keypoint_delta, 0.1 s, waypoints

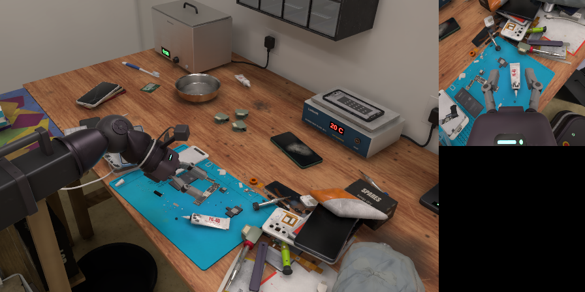R -36 549 614, 81 58 -7, -11 3 -99, 44. Camera 661, 0 59 81, 100 -1 0

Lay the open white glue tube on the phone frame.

R498499496499501499500499499
